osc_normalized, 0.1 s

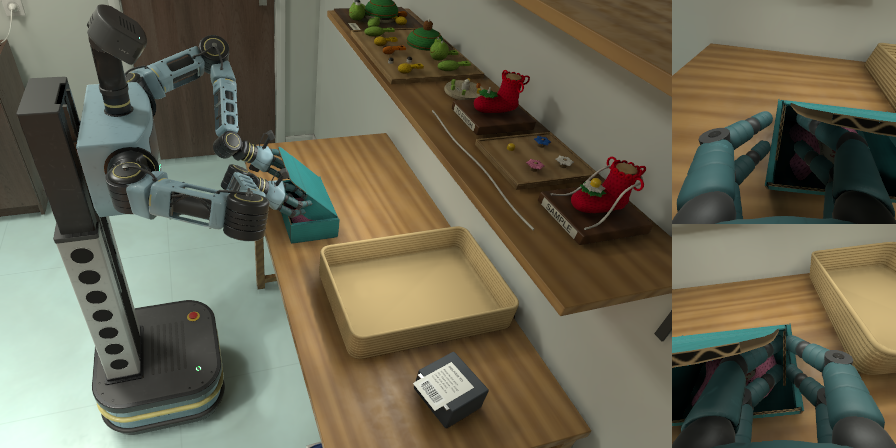R 509 -98 134, 86 -3 -50, -7 -99 -7, 0, tips 19 -6 131, 19 8 131, -19 7 132, -19 -6 131. L 509 99 133, 86 3 -50, 8 -99 7, 25, tips 19 21 131, 19 -20 131, -19 -22 131, -19 20 131. Base. Camera 211 -1249 1070, 25 72 -64, 96 -28 7

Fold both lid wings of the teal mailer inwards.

[0.000, 0.000, 0.000, 0.000, 0.000, 0.000, 1.00, 0.000, 0.000, 0.000, 0.000, 0.000, 0.000, 0.000, 0.000, 0.000, 0.000, 0.000, 0.000, -0.029, 0.000, 0.017, 0.000, 0.000, 0.000, 0.55, 0.000, 0.000, 0.000, 0.000, 0.000, 0.000, 0.000, 0.000, 0.000, 0.000, 0.000, 0.000, 0.000, 0.000, 0.000]
